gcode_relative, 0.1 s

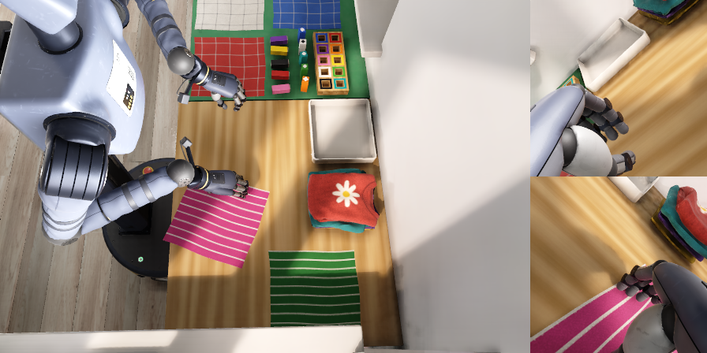R 307 -83 775, 2 0 -100, 99 13 2, 85, tips 14 -4 124, 21 96 125, 4 97 125, -12 96 122, -27 95 106. L 324 153 863, 10 -2 -99, -99 14 -10, 20, tips 15 -29 124, 21 -64 125, 4 -65 125, -12 -65 122, -28 -67 109. Base. Camera 403 -534 1985, 2 37 -93, 100 -3 1

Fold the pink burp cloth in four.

T1 G91 G1 X5.0 Y7.1 Z-0.6 A0.0 B0.0 C0.0 S83.3
T1 M100 (thumb) 1.3 0.7 1.0
